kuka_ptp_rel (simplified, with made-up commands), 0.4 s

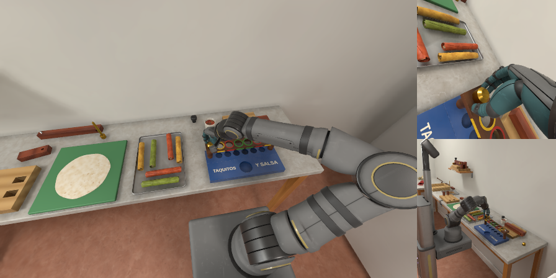R joints 90 48 109 134 -65 39 29, 415 66 109, -1 0 -100, 90 43 -1, 33, tips 13 17 105, 18 62 105, 4 62 105. Torso joints 522. Base. Head -10 50. Camera 15 145 630, 63 -11 -77, -17 -99 0

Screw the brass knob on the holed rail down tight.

PTP_REL {A1 -14.75, A2 21.76, A3 -2.97, A4 -17.22, A5 12.02, A6 24.43, A7 -53.59}
GRIP(33.0)
